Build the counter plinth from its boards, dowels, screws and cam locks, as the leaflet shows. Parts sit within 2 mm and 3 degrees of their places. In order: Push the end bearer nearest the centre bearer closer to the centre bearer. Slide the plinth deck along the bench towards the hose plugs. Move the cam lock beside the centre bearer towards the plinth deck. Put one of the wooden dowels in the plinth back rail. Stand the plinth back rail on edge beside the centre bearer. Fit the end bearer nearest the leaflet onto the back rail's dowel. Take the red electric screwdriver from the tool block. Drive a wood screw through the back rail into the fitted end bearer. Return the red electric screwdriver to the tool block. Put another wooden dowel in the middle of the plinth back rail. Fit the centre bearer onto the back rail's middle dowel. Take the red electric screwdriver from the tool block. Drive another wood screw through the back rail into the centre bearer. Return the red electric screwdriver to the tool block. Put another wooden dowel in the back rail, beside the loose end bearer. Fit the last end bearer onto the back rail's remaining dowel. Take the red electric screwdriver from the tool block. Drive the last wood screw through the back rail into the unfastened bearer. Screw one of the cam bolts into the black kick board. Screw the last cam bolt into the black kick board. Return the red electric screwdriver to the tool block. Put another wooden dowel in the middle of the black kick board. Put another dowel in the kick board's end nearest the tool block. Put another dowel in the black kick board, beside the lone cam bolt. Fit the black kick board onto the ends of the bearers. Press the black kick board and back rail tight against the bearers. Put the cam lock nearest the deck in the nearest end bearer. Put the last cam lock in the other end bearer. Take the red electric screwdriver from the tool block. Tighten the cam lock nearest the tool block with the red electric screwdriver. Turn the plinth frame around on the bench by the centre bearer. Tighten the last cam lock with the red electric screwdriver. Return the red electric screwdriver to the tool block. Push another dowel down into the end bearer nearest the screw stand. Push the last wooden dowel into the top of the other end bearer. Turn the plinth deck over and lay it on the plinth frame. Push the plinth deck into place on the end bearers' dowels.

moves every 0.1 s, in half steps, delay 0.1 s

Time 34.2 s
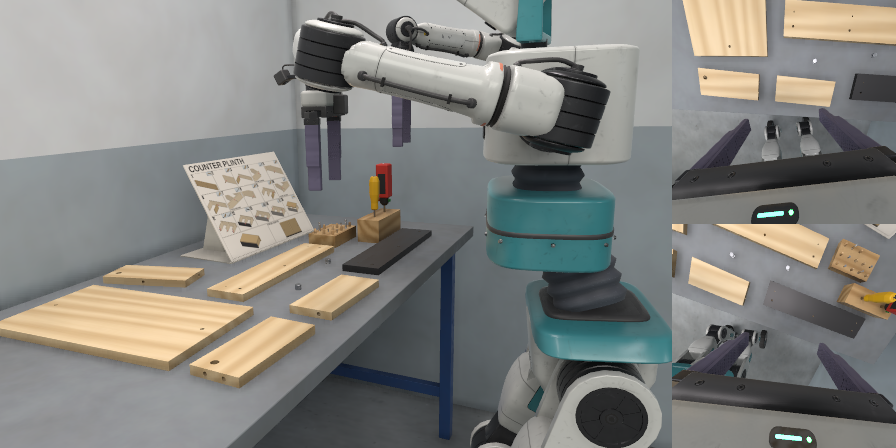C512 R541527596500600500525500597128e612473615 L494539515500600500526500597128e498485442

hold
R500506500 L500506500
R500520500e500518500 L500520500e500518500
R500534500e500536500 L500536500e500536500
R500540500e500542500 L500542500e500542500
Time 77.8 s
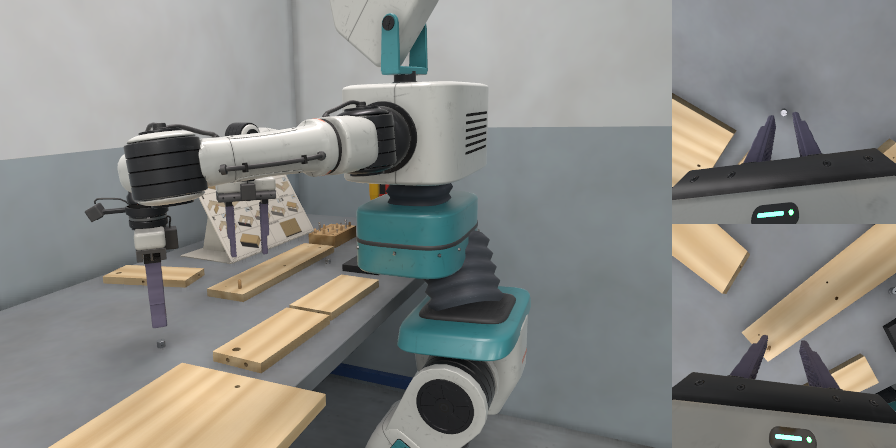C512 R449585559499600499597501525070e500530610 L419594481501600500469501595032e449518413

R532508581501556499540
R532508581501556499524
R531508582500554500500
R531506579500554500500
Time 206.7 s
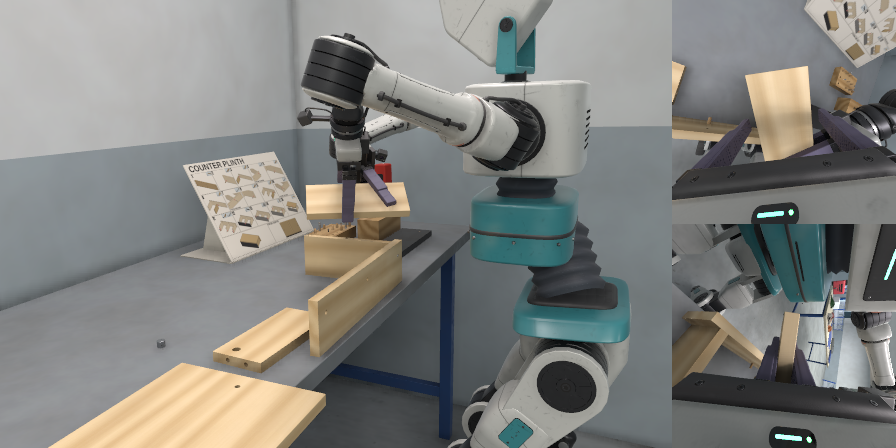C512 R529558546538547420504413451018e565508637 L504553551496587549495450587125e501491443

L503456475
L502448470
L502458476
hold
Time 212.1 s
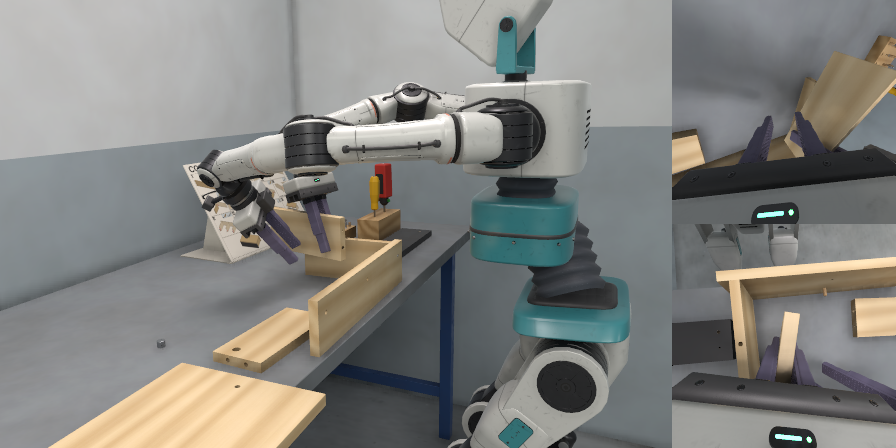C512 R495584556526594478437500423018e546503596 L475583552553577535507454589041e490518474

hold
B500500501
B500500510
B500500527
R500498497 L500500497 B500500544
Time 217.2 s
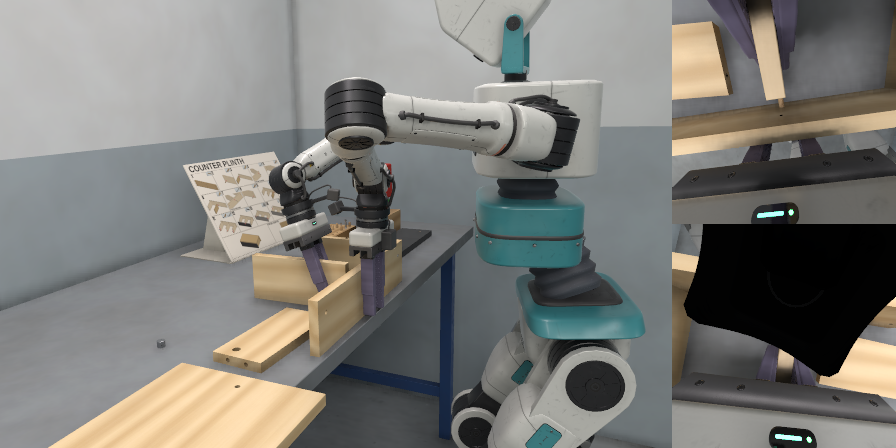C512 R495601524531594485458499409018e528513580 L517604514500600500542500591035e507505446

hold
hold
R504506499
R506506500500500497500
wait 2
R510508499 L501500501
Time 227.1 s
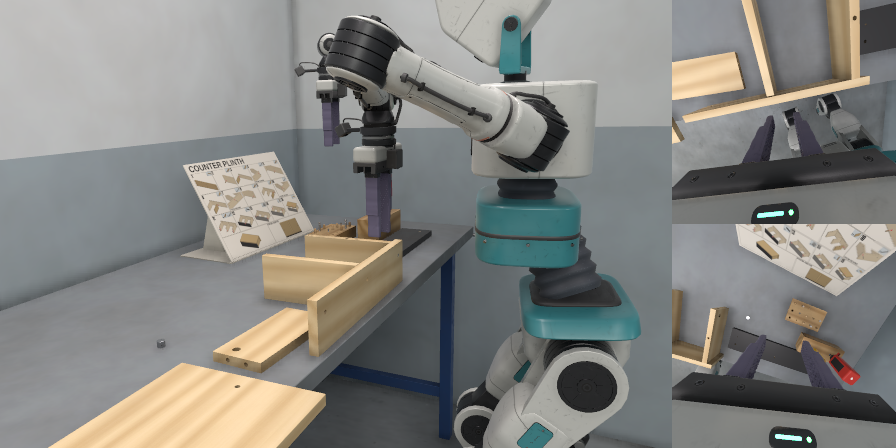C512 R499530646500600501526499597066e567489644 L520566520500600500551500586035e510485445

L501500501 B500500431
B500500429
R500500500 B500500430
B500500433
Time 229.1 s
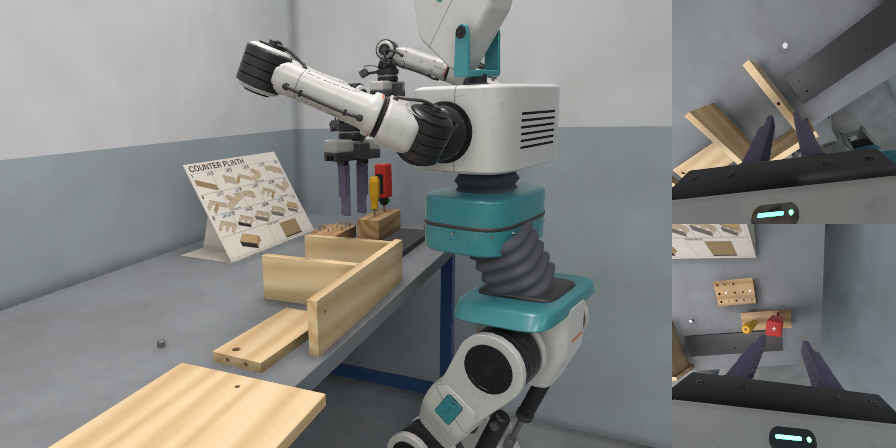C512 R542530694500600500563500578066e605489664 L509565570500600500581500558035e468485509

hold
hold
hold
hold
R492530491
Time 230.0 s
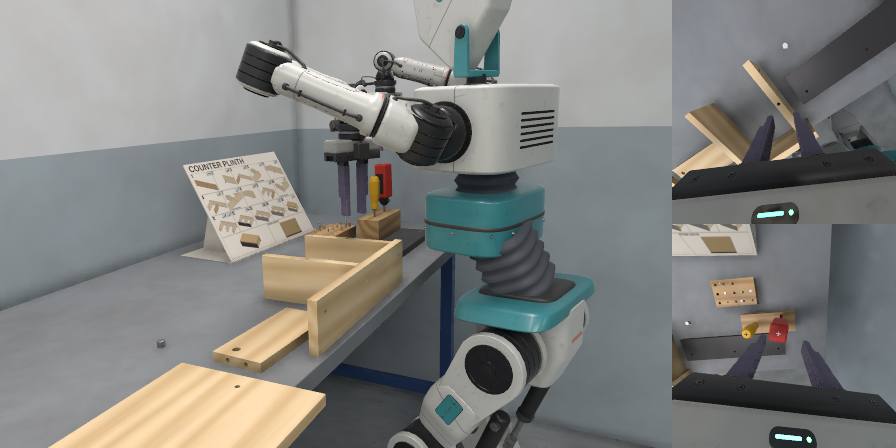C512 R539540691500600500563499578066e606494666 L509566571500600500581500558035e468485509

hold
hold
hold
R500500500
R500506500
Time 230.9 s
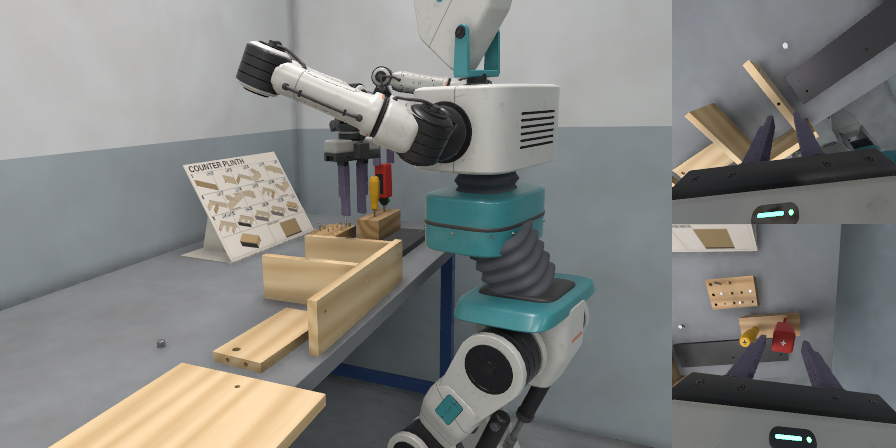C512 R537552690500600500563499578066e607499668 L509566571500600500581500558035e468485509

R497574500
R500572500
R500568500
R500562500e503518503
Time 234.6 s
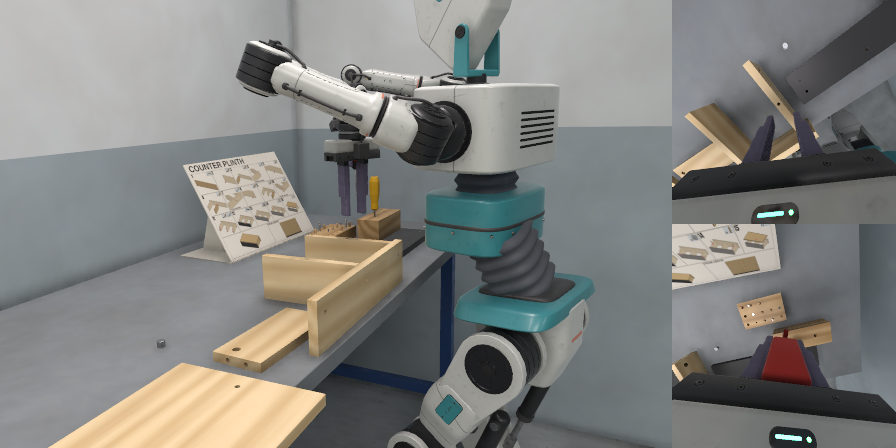C512 R511549673501600500575499566042e583496659 L509566571500600500581500558035e468485509

R420546450499514501500
R427546454500514500500
R455528472501508501500
R484508490
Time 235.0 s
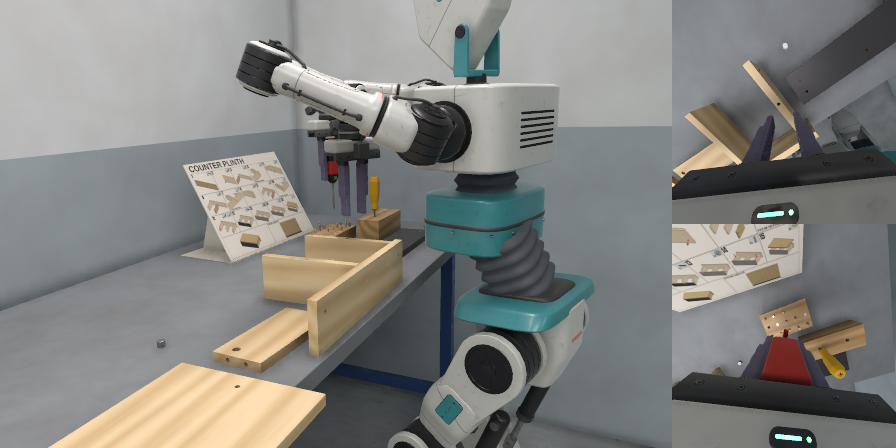C512 R494558662501600500582499557042e566501648 L509566571500600500581500558035e468485509

hold
hold
hold
hold
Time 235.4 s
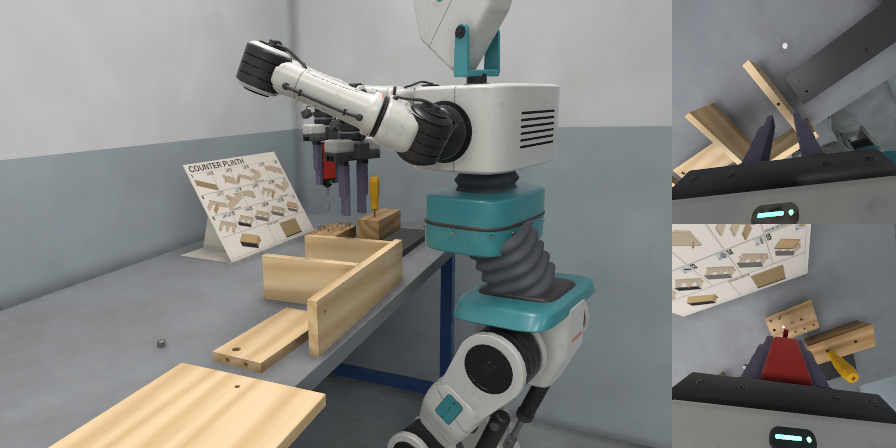C512 R492560661500600500583500556042e565502647 L509566571500600500581500558035e468485509

R503496500
hold
R500496500
hold
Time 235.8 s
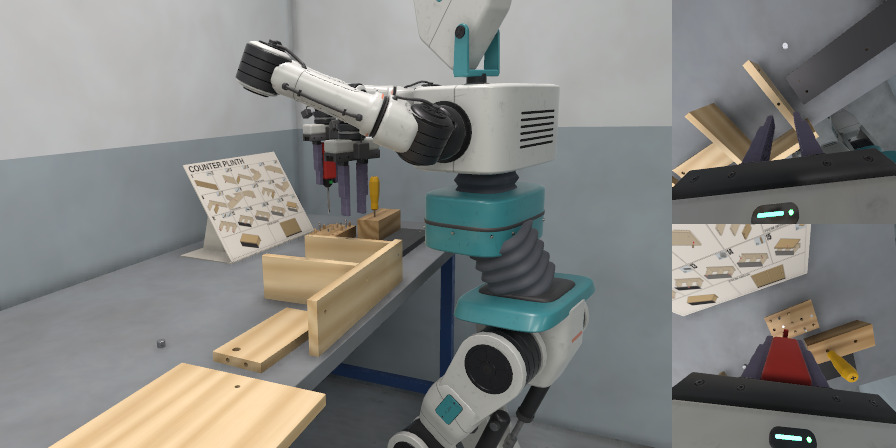C512 R492560661500600500583500556042e566502647 L509566571500600500581500558035e468485509

hold
hold
R499516501500502500500
R496534501
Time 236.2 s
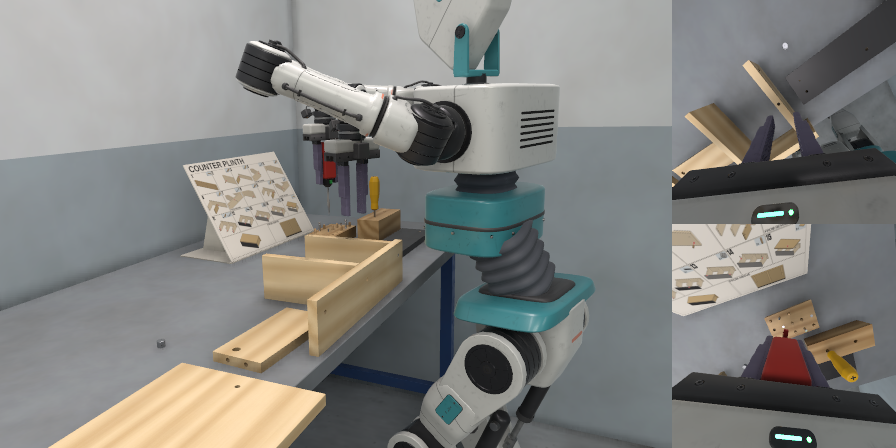C512 R492560661500600500583500556042e565501647 L509566571500600500581500558035e468485509

R494540503
R496534501
R499524501
R499514501
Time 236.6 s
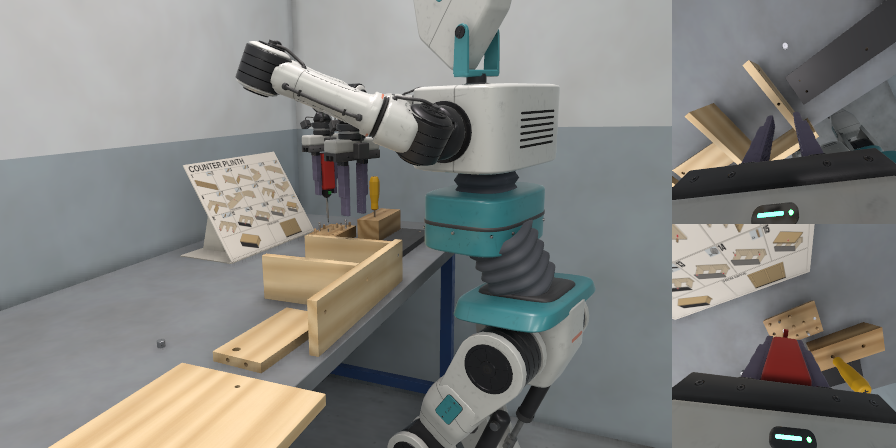C512 R491568661500600500583500555042e565506647 L509566571500600500581500558035e468485509

R500506500
hold
hold
R501500501
R501502501
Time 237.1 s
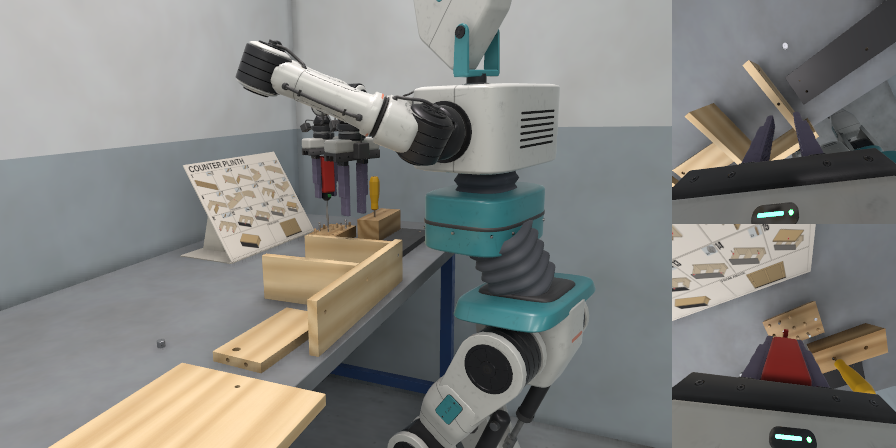C512 R491570661500600500583500555042e565507648 L509566571500600500581500558035e468485509

R500504500
R500504500
R500506500
R500506500
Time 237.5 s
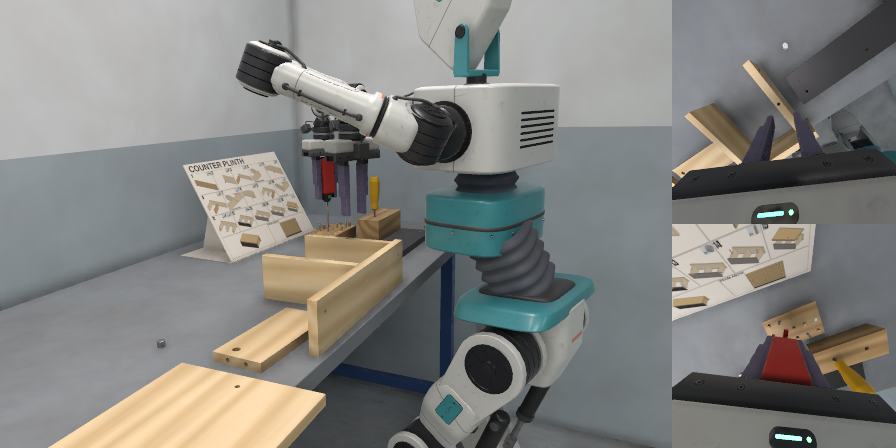C512 R491571661500600500583500555042e565507648 L509566571500600500581500558035e468485509

R500506500
R500504500
R500494500
R501484501
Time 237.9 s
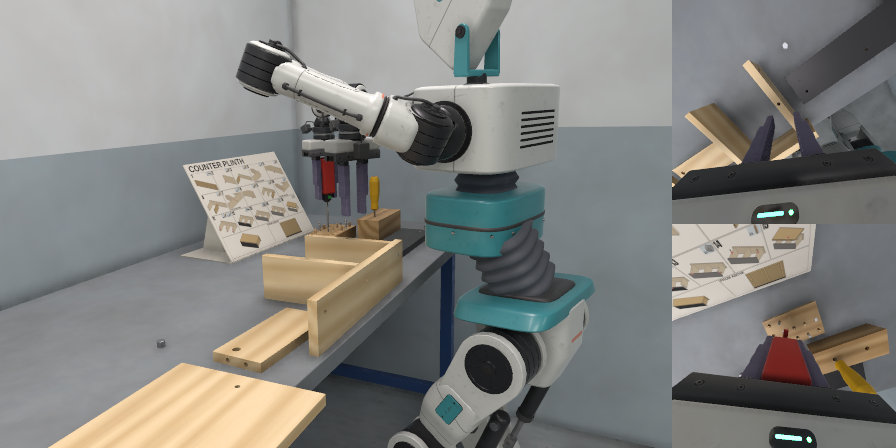C512 R491571661500600500583500555042e565507648 L509566571500600500581500558035e468485509

R500472500
R501468499
R500470497
R499470501
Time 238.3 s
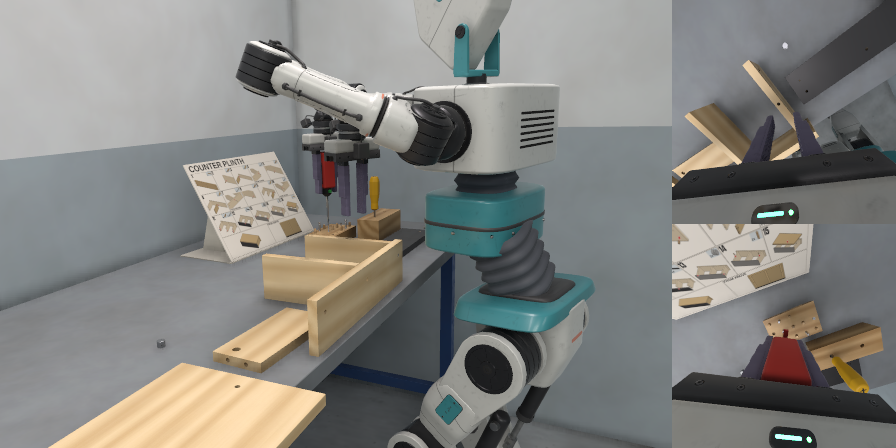C512 R491566661500600500583500555042e565505648 L509566571500600500581500558035e468485509

R497466503
R496464504
R493460510
R491458514
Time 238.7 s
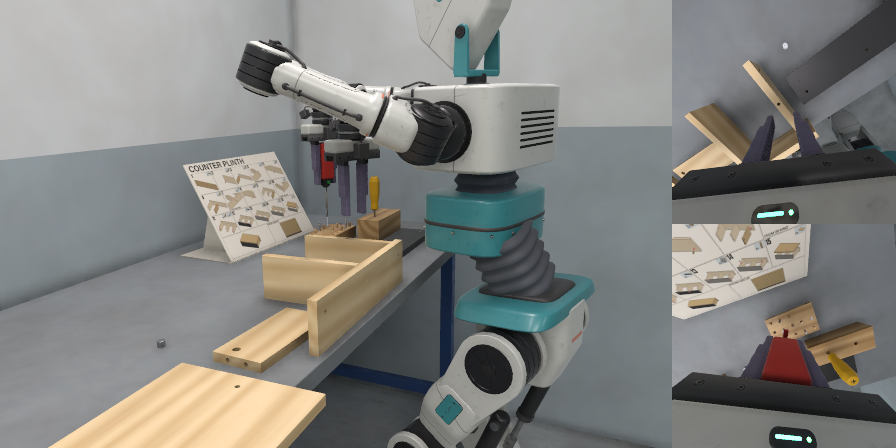C512 R490559662500600500583500555042e563502645 L509566571500600500581500558035e468485509

R494472508
hold
hold
hold
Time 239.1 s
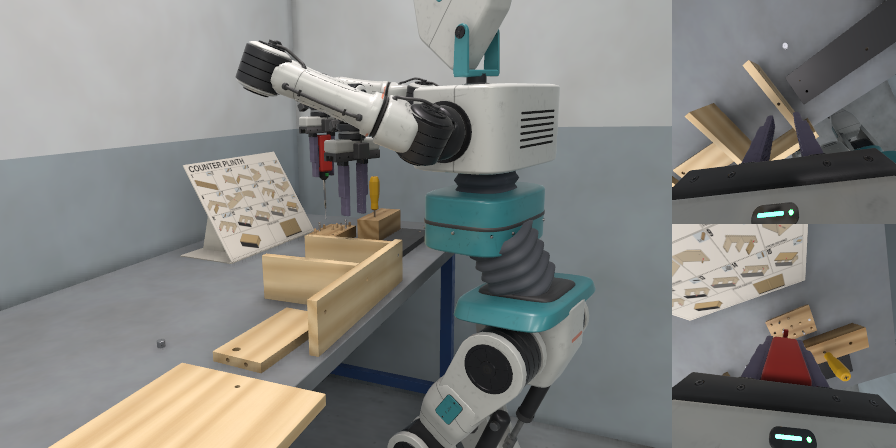C512 R489554664500600500583500555042e560500640 L509566571500600500581500558035e468485509

R525486497500504500500 L479494521504498504508
R552476493500506500500e573476565 L456488544507496507500
R568470492499506501500e583472567 L449484554508496509500
R578466488497508500500 L438482562511494511500
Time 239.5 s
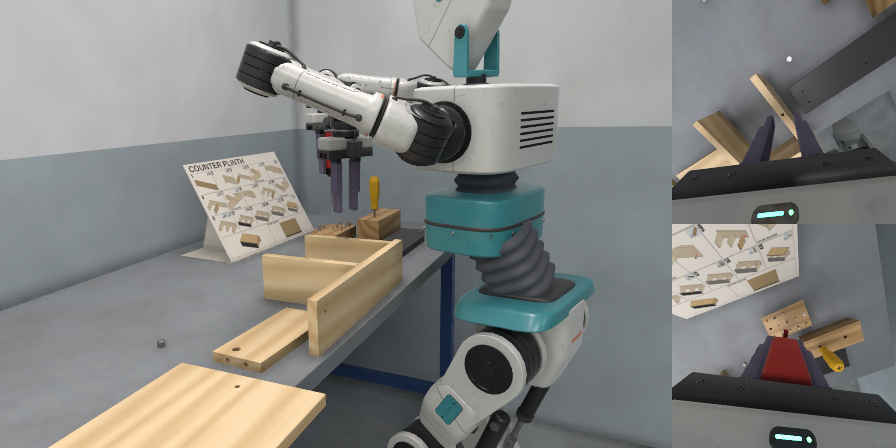C512 R498551663499600501585500553042e572496651 L502563578496600504580501560043e468485510

R586460485499508499500 L428480569514494511500
R593460486499508499500 L426478573516494513500e506496517
R593460486497508497500 L426476573514494514500e507492521
R593458486497508497500 L425476575514494514500e507496524
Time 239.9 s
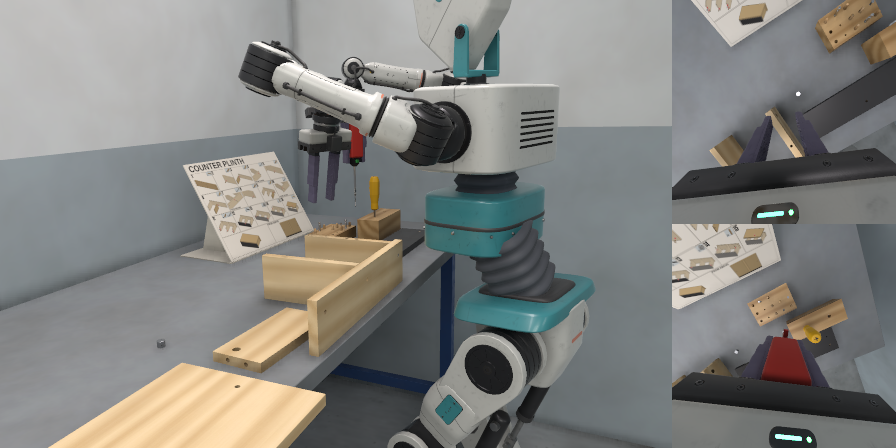C512 R515544661499600501588500548042e587493659 L487559592488598513577501563043e469485513

R592458485499508499500 L425480575516494513500e506500528
R591460486499508499500e583474510 L426478573516494513500
R591458486499508499500e582470503 L426476573514494514500
R592458485499510499500e579478500 L426476573514494514500
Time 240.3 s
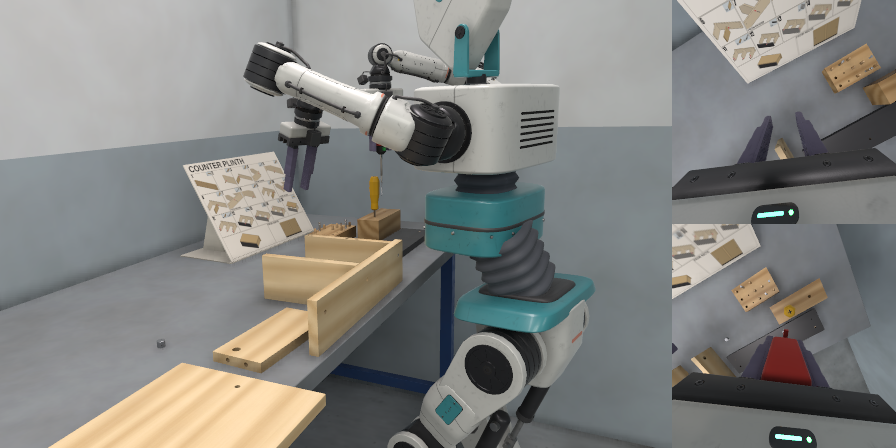C512 R537534658499600501591500542042e610487664 L469554610477595522574502567043e471485521

R593460486500510497500e582478495 L425476575516494513500
R592460488500508497500e581480490 L425476575517494514500
R591458486499508499500e581482485 L426476573515494516500
R591460486499508499500e576488483 L428478575514494514500
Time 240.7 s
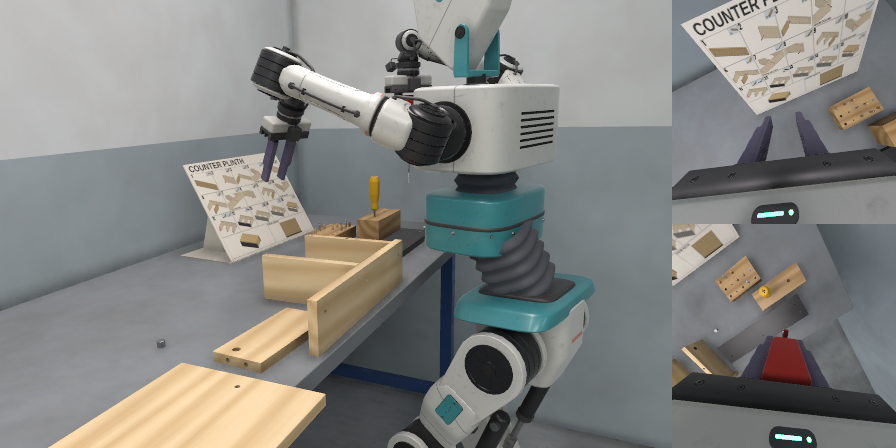C512 R557525655499600501593500536042e628483662 L452549626466589531570502571043e473486530

R583464488499508499500e569490482 L426476576516494513500
R550478493e541492487 L425476575516494513500
R517492497e511496494 L426476573516494513500
L425476575514494514500
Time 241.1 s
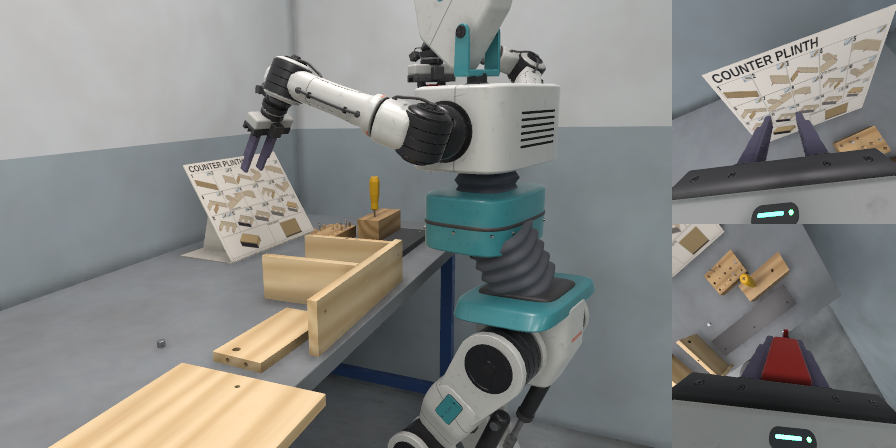C512 R569521653499600501595500532042e638482660 L438544640458583537567501574043e476489539

L432478568514494514500
L462484541
hold
hold
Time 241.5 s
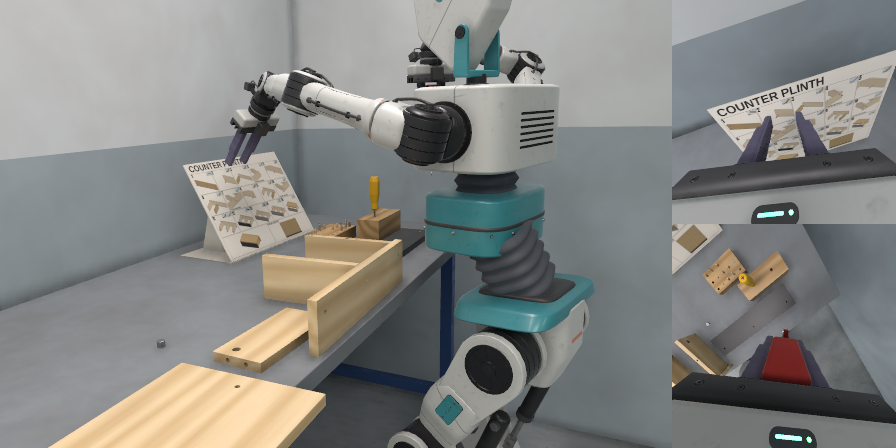C512 R568521654500600500595500532042e637482660 L426541651452578541565500576043e484495553

hold
L500500503501500501500 B499500500
B495500500
B487500500
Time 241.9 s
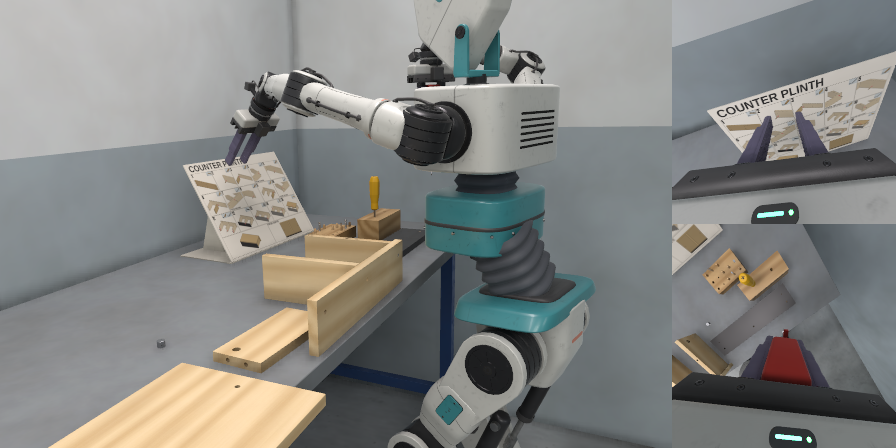C512 R569521653500600500595500532042e638482660 L426541651451577541565500576043e484495553

B478500500
B469500500
B461500500
B454500500
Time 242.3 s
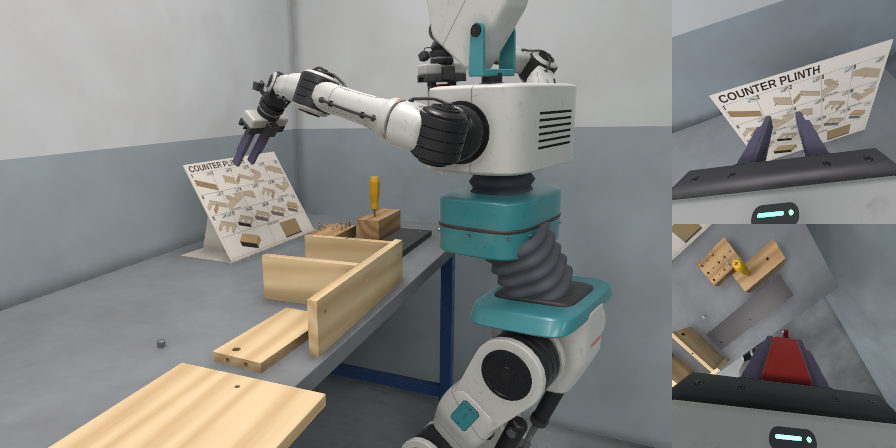C512 R578521645500600500595500532042e648482651 L436541643451577541565500576043e494495544

B448500501
B443500501
B438500500
B435500500
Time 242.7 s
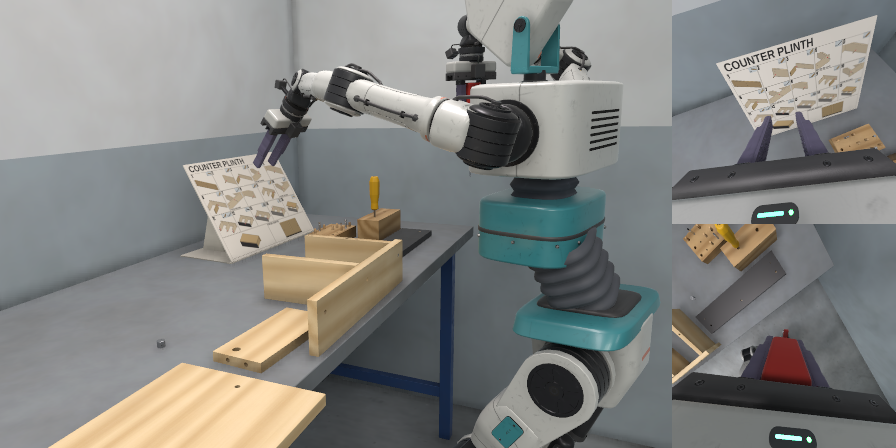C512 R594521630500600500595500533042e661482639 L452541628451577541565500576043e507495532

B433500500
B432500501
B431500501
B432500500
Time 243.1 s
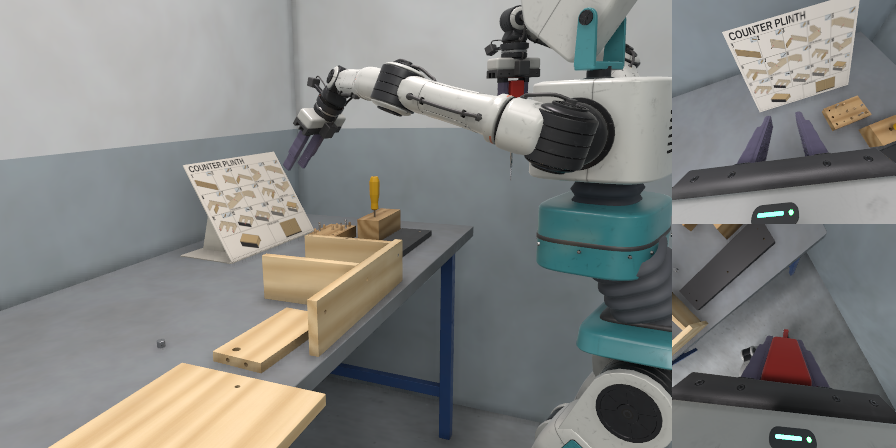C512 R617521611500600500594500533042e683482620 L474541608451577541565500576043e529495512

B435500500
B439500500
B443500500
B448500500
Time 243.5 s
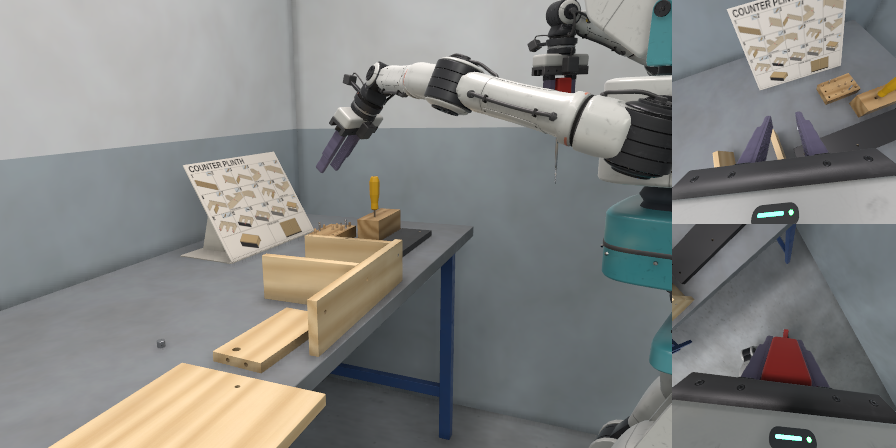C512 R638521592500600500594500533042e705482601 L496541589451577541565500576043e551495493

B455500501
B462500501
R497498500499500499500 B469500500
B477500500
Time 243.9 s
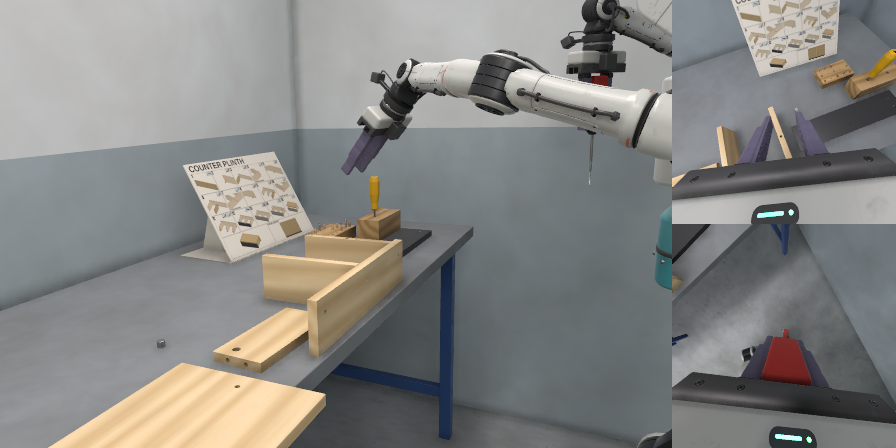C512 R652521579500600500594500533042e720482587 L510540576451577541564500576043e567495479

B486500500
B495500501
B500500510
B501500527
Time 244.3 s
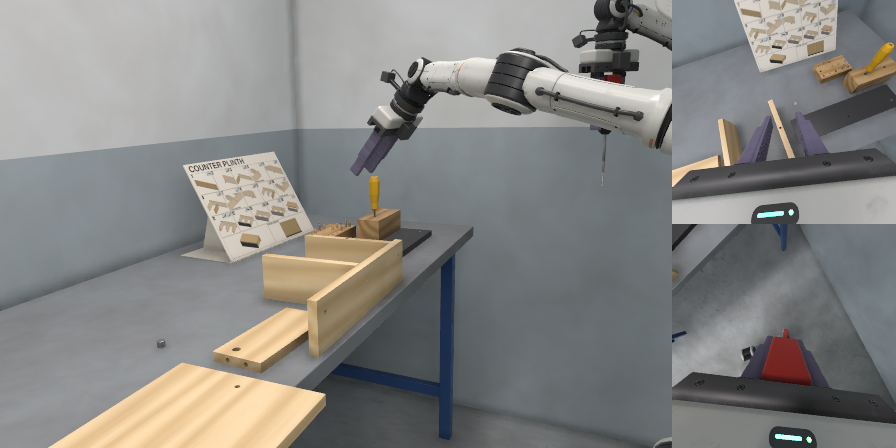C512 R656521575500600500594500533042e725482583 L514540572451577541564500577043e572495474

L497500494 B500500544
R497498497 B499500556
B499500560
L500500500 B500500556
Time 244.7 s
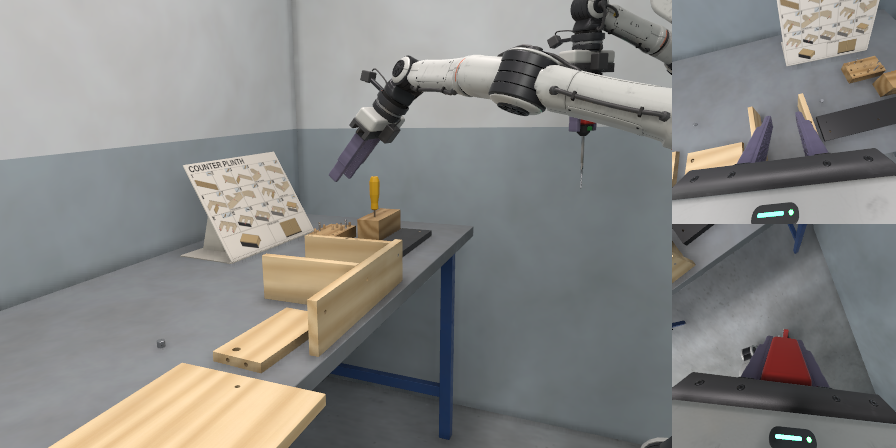C512 R639521571501600500589500546042e710482588 L499541548445577534553500585043e571495461

B500500545
B500500529
L503500503 B500500512
R504498501 L504500504
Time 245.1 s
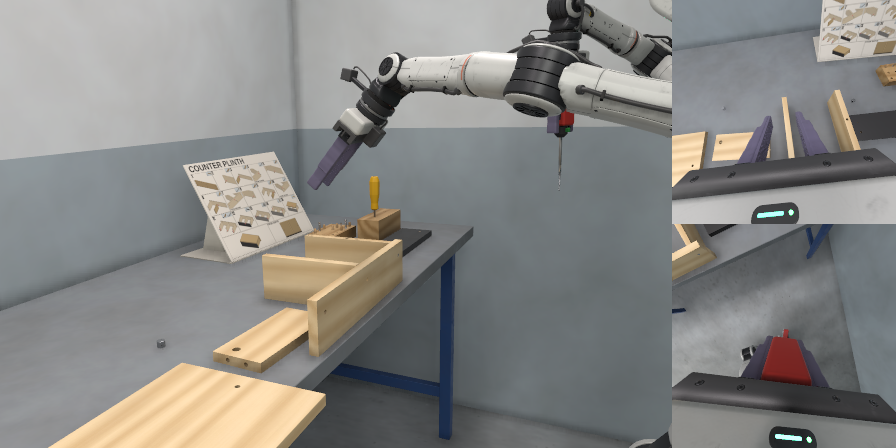C512 R626521566501600500582499557042e692482591 L490541526442577527542500591043e572495446

hold
L500500500
R499496499
hold
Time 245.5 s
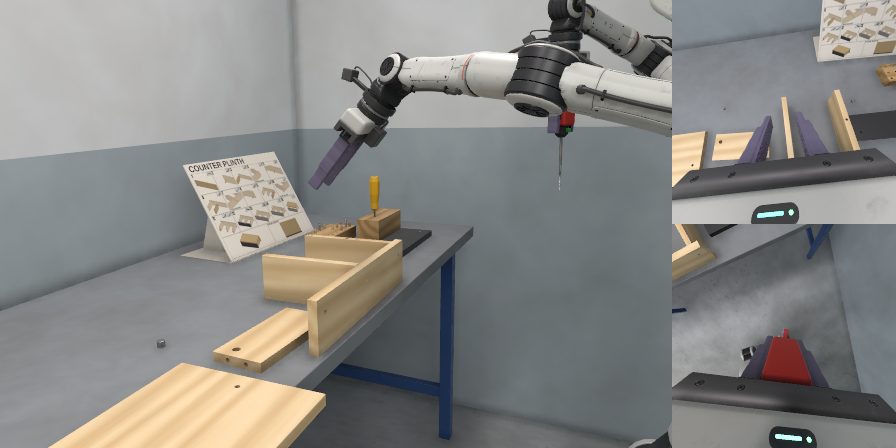C512 R627521566500600500583500556042e692482591 L490541527442577527542500591043e572495447

hold
R494500494499500501500 L500506500
R465516473487500510500 L499542501
R434534447476502518500 L497580500
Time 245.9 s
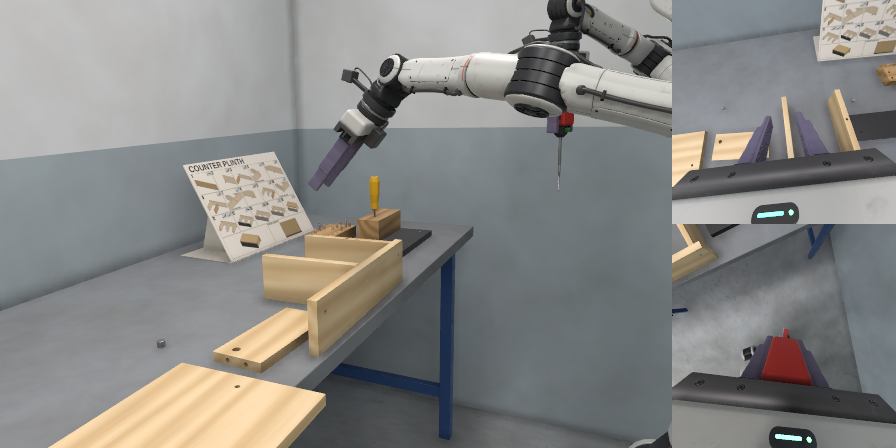C512 R626521565499600498583502556042e691482591 L490542527442577527542500591043e572496447

R420542436470502521500 L494598500
R420540433467502521500e483520508 L496598501
R424536435467504521500e486522508 L497596503
R427534435467506521500e486526508 L499590501500502500500
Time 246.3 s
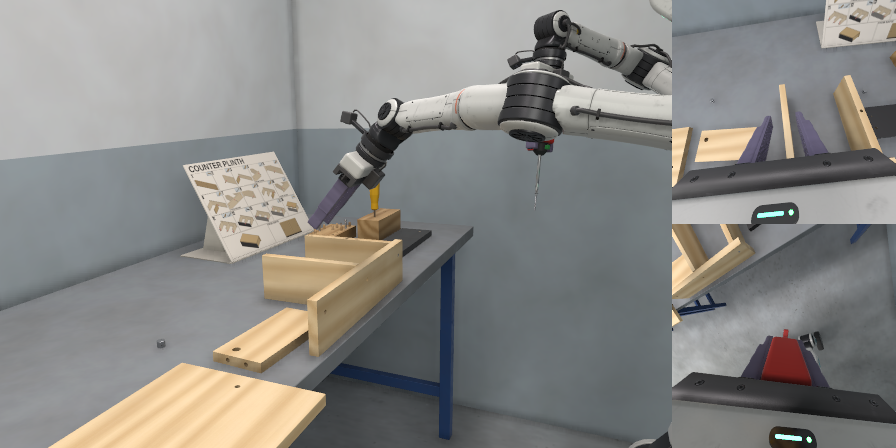C512 R609530552485596477582526552042e687486593 L490563527442577527542500591043e569504446

R430532435466508520500e486528508 L497556500
R432530435467510518500 L499516499
R437526439467510518500
R439524442466512517500
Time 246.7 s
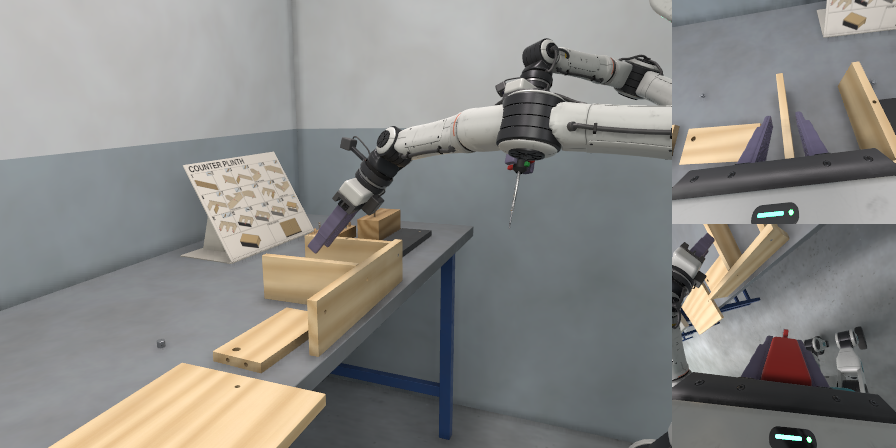C512 R594538537470585456579548538042e683492595 L489573527442577527543500590043e569510446

R441524443467514515500 L500500500
R442522445467514515500
R445520447467514515500e484528504
R448518450467516513500
